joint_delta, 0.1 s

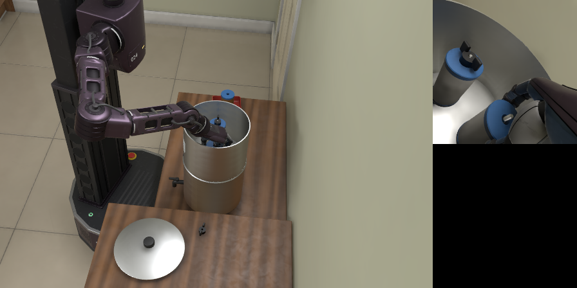R joints 97 64 -110 115 74 -41 22, 481 -185 181, 0 0 -100, 81 59 0, 48, tips 12 8 105, 20 68 105, 5 68 106, -8 36 47, -18 35 43. Torso joints 661. Base. Camera 841 -1196 1368, -22 64 -74, 93 38 4

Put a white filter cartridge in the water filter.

R502500501500503498499506t500496500i500504500m500504500r500500500l500500500 B500500500
